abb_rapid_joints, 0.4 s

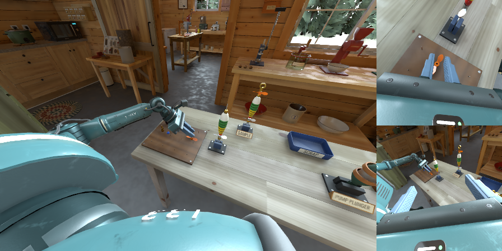R joints 1 54 61 130 -54 89 -15, 288 -308 363, 54 79 -28, 83 -56 3, 110. L joints 37 59 -42 99 -84 60 -46, 493 228 46, 27 -64 -71, -92 -40 1, 22. Torso joints 350. Base. Head 28 41. Camera 104 40 473, 66 35 -66, 47 -88 0
T_ROB_R: MoveAbsJ [1.2,53.7,61.1,129.9,-54.3,88.6,-14.8], vmax, fine, tool0;
T_ROB_R: g_MoveTo 110.0;
T_ROB_L: MoveAbsJ [36.8,59.2,-41.6,99.3,-83.6,59.7,-45.7], vmax, fine, tool0;
T_ROB_L: g_MoveTo 21.8;
Set_torso [349.8];
Set_base [0.0,0.0,0.0];
Set_head [28.0,41.3];

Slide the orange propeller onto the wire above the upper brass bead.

T_ROB_L: MoveAbsJ [34.6,58.1,-42.4,97.5,-84.2,57.5,-48.3], vmax, fine, tool0;
Set_base [0.0,0.1,0.0];
Set_head [27.8,41.3];
